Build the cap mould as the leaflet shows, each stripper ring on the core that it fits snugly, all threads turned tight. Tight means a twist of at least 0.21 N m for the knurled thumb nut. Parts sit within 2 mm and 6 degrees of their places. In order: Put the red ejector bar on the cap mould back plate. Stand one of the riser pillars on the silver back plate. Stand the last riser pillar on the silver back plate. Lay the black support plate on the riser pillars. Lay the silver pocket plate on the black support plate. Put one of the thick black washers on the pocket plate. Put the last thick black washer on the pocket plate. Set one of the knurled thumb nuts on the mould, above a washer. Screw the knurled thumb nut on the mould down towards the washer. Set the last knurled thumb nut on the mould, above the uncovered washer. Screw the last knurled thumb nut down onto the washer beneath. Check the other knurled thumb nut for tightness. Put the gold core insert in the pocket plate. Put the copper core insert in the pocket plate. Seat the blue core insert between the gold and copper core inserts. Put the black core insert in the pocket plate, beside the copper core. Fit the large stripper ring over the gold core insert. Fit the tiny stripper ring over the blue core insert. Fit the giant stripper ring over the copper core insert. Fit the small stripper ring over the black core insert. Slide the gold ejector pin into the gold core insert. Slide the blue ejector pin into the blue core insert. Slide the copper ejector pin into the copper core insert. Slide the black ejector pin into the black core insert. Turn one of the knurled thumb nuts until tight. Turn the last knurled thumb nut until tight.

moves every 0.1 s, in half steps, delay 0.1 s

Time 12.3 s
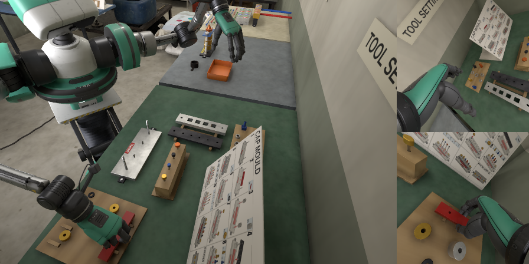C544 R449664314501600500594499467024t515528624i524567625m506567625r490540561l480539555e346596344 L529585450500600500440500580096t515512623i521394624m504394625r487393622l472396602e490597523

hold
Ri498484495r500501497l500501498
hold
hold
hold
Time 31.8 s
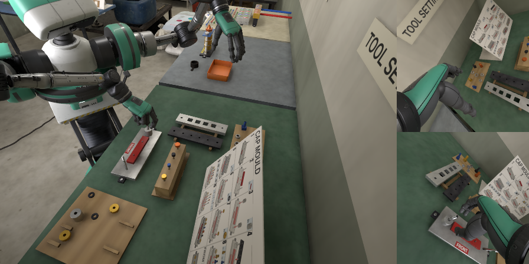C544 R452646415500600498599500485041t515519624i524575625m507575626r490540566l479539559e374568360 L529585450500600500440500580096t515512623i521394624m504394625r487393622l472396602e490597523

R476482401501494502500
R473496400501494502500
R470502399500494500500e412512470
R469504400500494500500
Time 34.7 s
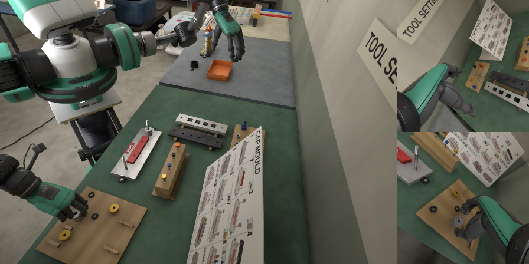C544 R414660329501600500599499485044t515517624i524576625m507577626r490540566l479539559e310589351 L529585450500600500440500580096t515512623i521394624m504394625r487393622l472396602e490597523

R501528502
R501516502
hold
hold
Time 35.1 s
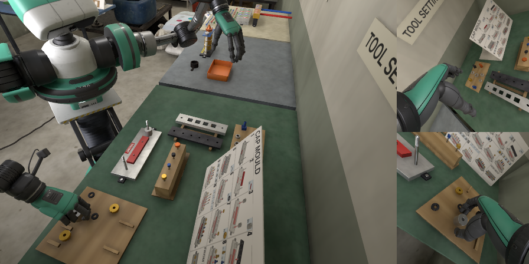C544 R414664329501600499599499485044t515517624i524576625m507577626r490540566l479539559e311590350 L529585450500600500440500580096t515512623i521394624m504394625r487393622l472396602e490597523

Rt500504500i500497500m500496500
Rt500506500i500495500m500494500
hold
Rt500505500i500495500m500494500
Rt500504500i500495500m500494500
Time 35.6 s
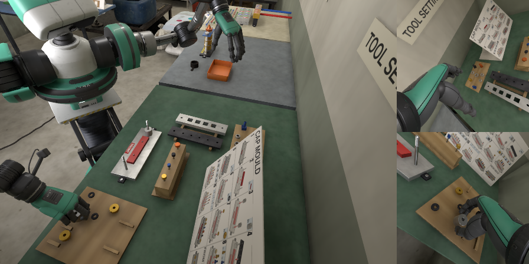C544 R414664329501600499599499485032t515523624i524571625m507570626r490540566l479539559e311590350 L529585450500600500440500580096t515512623i521394624m504394625r487393622l472396602e490597523

Rt500504500i500495500m500494500
Rt500504500i500495500m500499499
Rt500499500i500495500
Rt500501500i500499500m500498499
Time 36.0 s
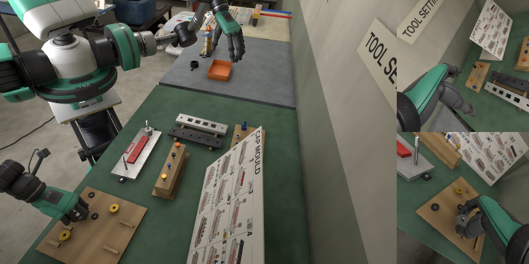C544 R414664329501600499599499485027t515525625i524566626m507568625r490540566l479539559e311590350 L529585450500600500440500580096t515512623i521394624m504394625r487393622l472396602e490597523

Rt500507498i500498499m500494499r500500499
Rt501514496i499496498m499492498r500500497l500500497
Rt501516496i499494498m499492498
Rr500500497l501500497
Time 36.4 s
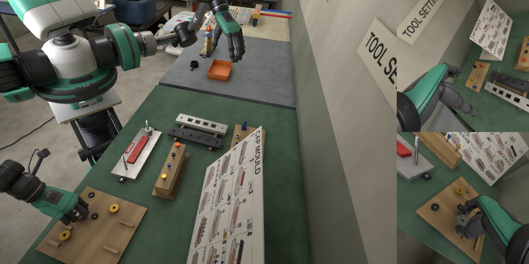C544 R414664329501600499599499485024t515526624i523565625m506566625r490540564l479539557e311590350 L529585450500600500440500580096t515512623i521394624m504394625r487393622l472396602e490597523

Rm500492497r500500497l501501498
Rt501515496l501501498
Ri499494498r500500497l500500498
Rt501516496r500500497l500500498
Rm500492497l500500498
Rr500501497l500501498
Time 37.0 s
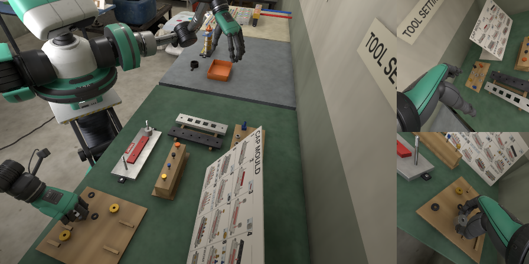C544 R414664329501600499599499485024t515526624i523565625m506566625r490540559l479540553e311590350 L529585450500600500440500580096t515512623i521394624m504394625r487393622l472396602e490597523

hold
hold
Rr500501499l500501499
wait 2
R504488505r499501499
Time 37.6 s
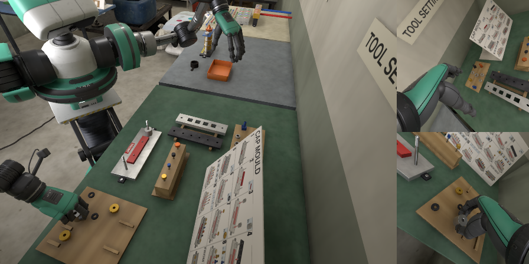C544 R414664329501600499599499485024t515526624i523565625m506566625r490541557l478542551e311590350 L529585450500600500440500580096t515512623i521394624m504394625r487393622l472396602e490597523

R509476513502502499500
R522466536
R535460558500504500500
R546454576e529466495
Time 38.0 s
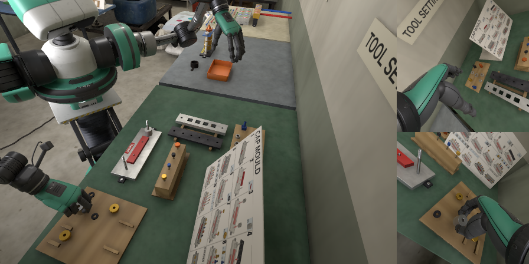C544 R418658336501600500599499483024t515526624i523565625m506566625r490542556l478542551e313588350 L529585450500600500440500580096t515512623i521394624m504394625r487393622l472396602e490597523

R553450581500504500500e543460492
R556448582e552462492
R557446579500504500500e557460494
R557448579500504500500e561458497
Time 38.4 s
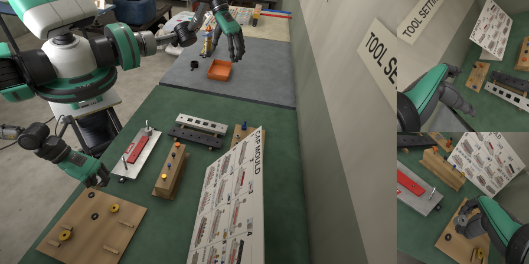C544 R432645356501600500598499480024t515526624i523565625m506566625r490542556l478542551e323579348 L529585450500600500440500580096t515512623i521394624m504394625r487393622l472396602e490597523

R553450581500506500500
R541464584500508500500
R532476578502510499500
R519492553502508499500
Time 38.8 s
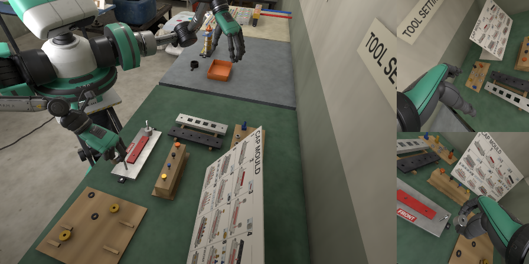C544 R439639372501600500597499475024t515526624i523565625m506566625r490542556l478542551e337572349 L529585450500600500440500580096t515512623i521394624m504394625r487393622l472396602e490597523

R509504527
R503510510e512496503
R501506502t500516496m499491497r500501500
R500502500
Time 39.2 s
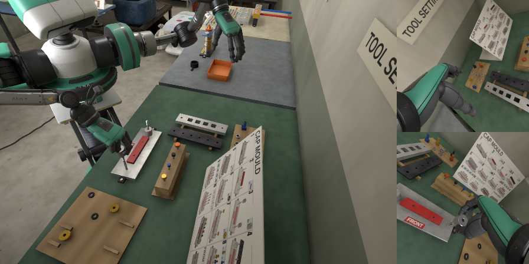C544 R441641376501600500597499474024t515526624i523565625m506566625r490542556l478542551e340571349 L529585450500600500440500580096t515512623i521394624m504394625r487393622l472396602e490597523

R500498500500502500500
hold
hold
hold
R500504500496500502500
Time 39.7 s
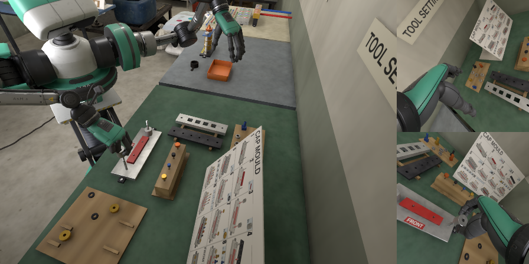C544 R441640376501600500596499473024t515526624i523565625m506566625r490543556l478542551e340571349 L529585450500600500440500580096t515512623i521394624m504394625r487393622l472396602e490597523

R503508501495500504500
R504508503495500504500
R503508501
R500510500498500501500
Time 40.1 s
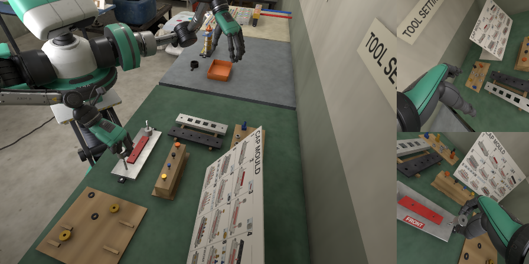C544 R441643376498600497596501473024t515526624i523565625m506566625r490543556l478542551e343570350 L529585450500600500440500580096t515512623i521394624m504394625r487393622l472396602e490597523

R500508500t500516496i500494499m500490496
R498504501
hold
hold
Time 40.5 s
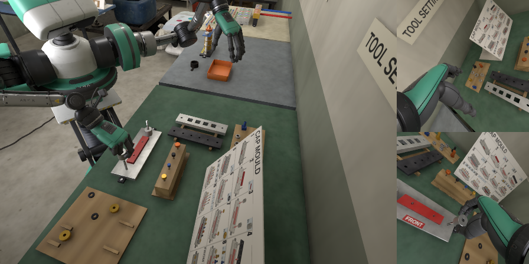C544 R441644376498600497596501473024t515526624i524565625m506566625r490543556l478542551e344571349 L529585450500600500440500580096t515512623i521394624m504394625r487393622l472396602e490597523

R500516500
R500536500
R500546500
R498548501e513518494
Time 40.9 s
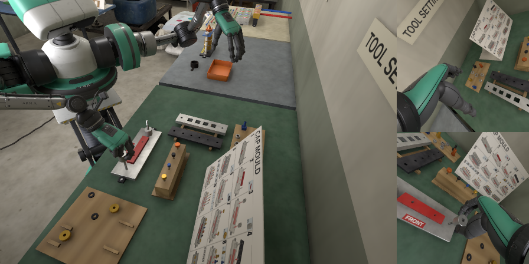C544 R441649376498600497596501473024t515526624i524565625m506566625r490543556l478542551e345574348 L529585450500600500440500580096t515512623i521394624m504394625r487393622l472396602e490597523

R498548501e513520494
R498546501e513522494
R498540501
R498528501
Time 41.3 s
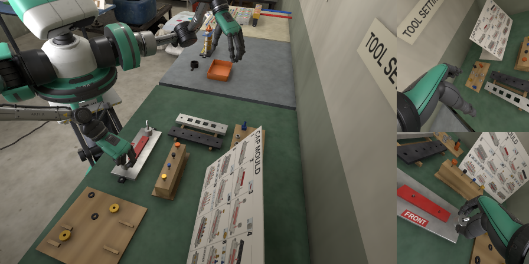C544 R441660376498600497596501473024t515526624i524565625m506566625r490543556l478542551e348579347 L529585450500600500440500580096t515512623i521394624m504394625r487393622l472396602e490597523

R498514501
hold
hold
hold
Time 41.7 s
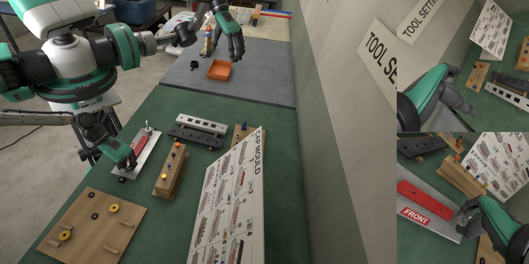C544 R441662376499600497596501473024t515526624i524565625m506566625r490543556l478542551e349580347 L529585450500600500440500580096t515512623i521394624m504394625r487393622l472396602e490597523

Rt501512497i499496499m500492497
Rt500504499i500499500m500497499
Rt500499500i500501500m500501500
Rt500499500i500501500m500501500
Rt500498500i500502500m500502500
Rt500498500i500502500m500502500
R500500500t500495500i500507500m500505500r500499501l500499501
Rt500496500m500505500r500499504l500498504
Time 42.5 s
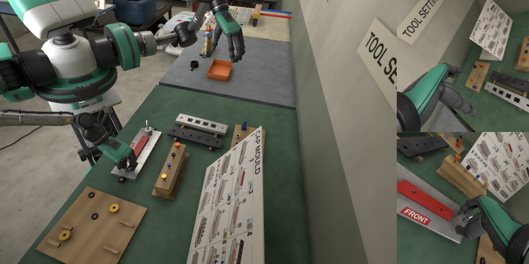C544 R441663376498600497596501473030t515523624i524568625m506569625r490543556l478542551e349580347 L529585450500600500440500580096t515512623i521394624m504394625r487393622l472396602e490597523

Rm500503500l500499503
Rr500499507l501499505
R500494500l501499504
R500476500r500499505l501499504
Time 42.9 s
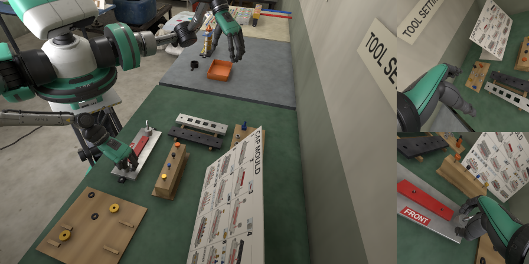C544 R441663376498600497596501473038t515520624i524573625m506573625r490541562l478540556e349580347 L529585450500600500440500580096t515512623i521394624m504394625r487393622l472396602e490597523

R499452498r500500502
R496424491r500500502e472458511
R489408478r500500501l500500501e458454514
R476414460e439466512
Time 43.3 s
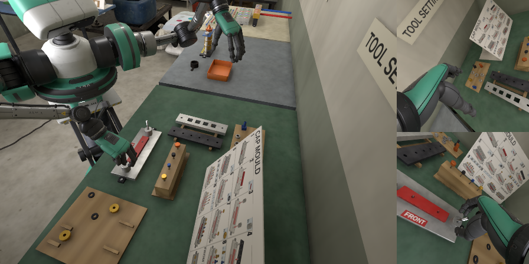C544 R441650374499600497596501473038t515520624i524573625m506573625r490541566l479539559e342572349 L529585450500600500440500580096t515512623i521394624m504394625r487393622l472396602e490597523

R461428448
R439448452
R425466465
R438492479
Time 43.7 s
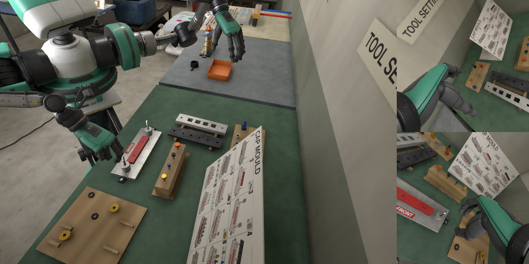C544 R430636364499600497596500473038t515520624i524573625m506573625r490540566l478539560e324572351 L529585450500600500440500580096t515512623i521394624m504394625r487393622l472396602e490597523

R462514490
R485516496
R497506499
hold
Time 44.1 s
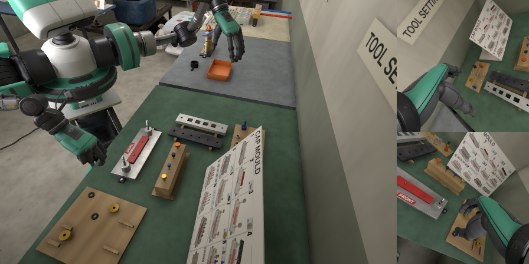C544 R423637362499600497596501473038t515520624i524573625m506573625r490540566l478539560e318575351 L529585450500600500440500580096t515512623i521394624m504394625r487393622l472396602e490597523

hold
hold
Lr500502500
Li501500500m501500500r500520501l501508504
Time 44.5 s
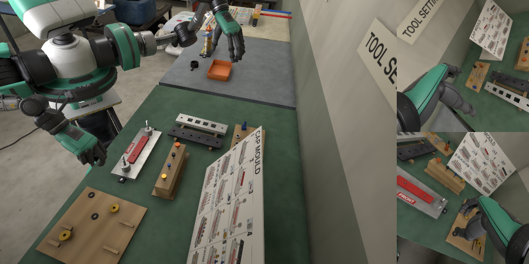C544 R423638362498600497596501473038t515520624i524573625m506573625r490540566l478539560e318575351 L529585450500600500440500580096t515512623i521394624m504394625r487393622l472396602e490597523

Li502500500m502500500r501552487l503537506
Lr502563458l507561486
Li502500500r502543447l506555457
Lr502516459l505527452
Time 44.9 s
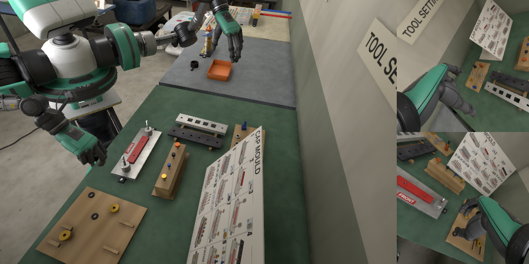C544 R423638362498600497596501473038t515520624i524573625m506573625r490540566l478539560e318575351 L529585450500600500440500580096t515512623i523395624m506394625r489454596l475448601e490597523

Lr501502485l501504471
Lr500500498l500499491
L499502498r500500498
L494520492500506500500r500500498l500500498
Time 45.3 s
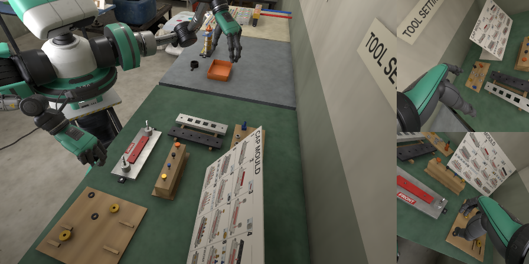C544 R423638362498600497596501473038t515520624i524573625m506573625r490540566l478539560e318575351 L529585450500600500440500580096t515512623i524395624m506394625r490460569l479461561e490597523

L486540485500512500500t500497501i500506501m500503500r500499497l500500499
L479564475500518500500t500492501i500511501m500508500
L473582468500524500500t500488501i500514501m500512500
L470590466500530500500t500489501i500512500m500512500
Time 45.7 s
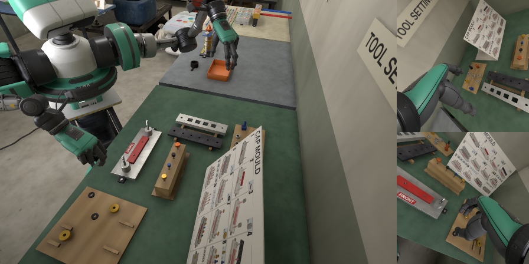C544 R423638362498600497596501473038t515520624i524573625m506573625r490540566l478539560e318575351 L525598445500600500451500587086t515505624i524406626m506401625r490460566l479461560e491610520

L467590465500534500500t500489500i500504500m500512500
L467590465500536500500t500495500i500504500m500505500
L467590465498538501500t500496500m500504500
L465590466498538501500t500496500
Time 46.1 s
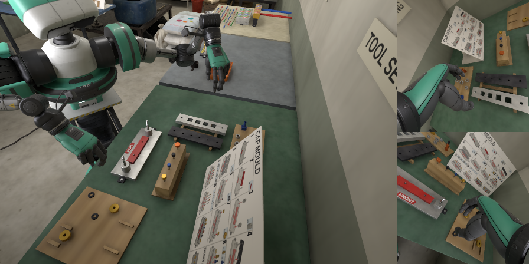C544 R423638362498600497596501473038t515520624i524573625m506573625r490540566l478539560e318575351 L519616438500600500472500596069t515496625i524412626m506411625r490459566l479461560e487626517

L465590464500538500500t500485500i499507500m500508499r500500498l500500498
L465590461500540500500t500498500i500501500m500502500r500501500l500500499
L467588460500540500500t500502500i500499500m501499500l500500501
L468588458500540500500r500500501l500500501
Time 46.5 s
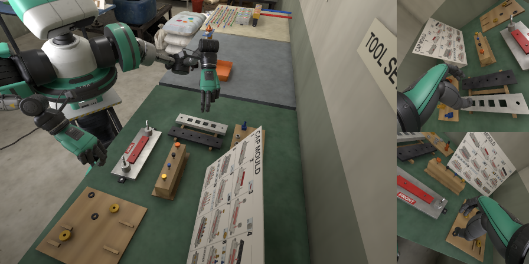C544 R423638362498600497596501473038t515520624i524573625m506573625r490540566l478539560e318575351 L511638429500600500506500600060t515490625i524415626m506415625r490460566l479461559e483635515

L470586457498538501500
L478576464498532501500
L485566474500524500500
L490546485500512500500
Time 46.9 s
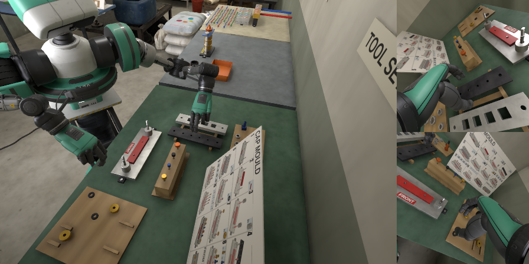C544 R423638362498600497596501473038t515520624i524573625m506573625r490540566l478539560e318575351 L506654421500600500528500596065t515493625i524413626m507413625r490460566l478461560e483639512

L495528494500504500500
L497514499
L500506500
L500502500
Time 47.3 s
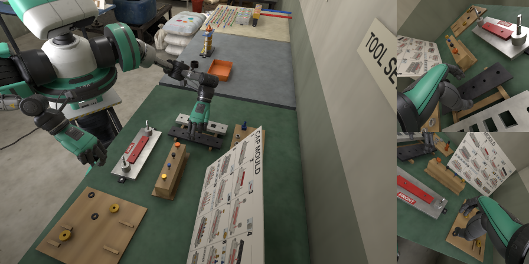C544 R423638362498600497596501473038t515520624i524573625m506573625r490540566l478539560e318575351 L505660420500600500532500595065t515493625i524413626m507413625r490460566l478461560e482640512

hold
hold
hold
hold
L504514503
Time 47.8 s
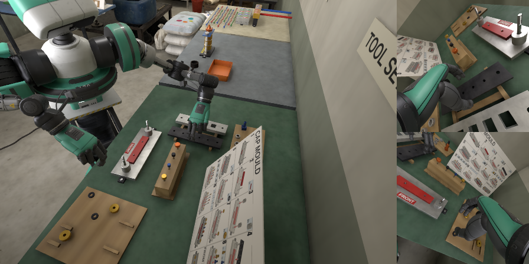C544 R423638362498600497596501473038t515520624i524573625m506573625r490540566l478539560e318575351 L505660420500600500532500595065t515493625i524413626m507413625r490460566l478461560e482640512

L506530504498502501500
L505534502
L502528499
L500518500
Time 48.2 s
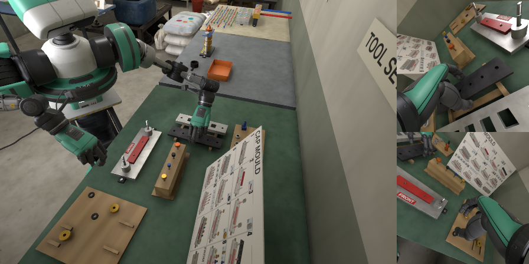C544 R423638362498600497596501473038t515520624i524573625m506573625r490540566l478539560e318575351 L506666420499600500532501595065t515493625i524413626m507413625r490460566l478461560e480642512

hold
hold
Lt500498500i500502500m500503500
Lt500496500i500504500m500505500
hold
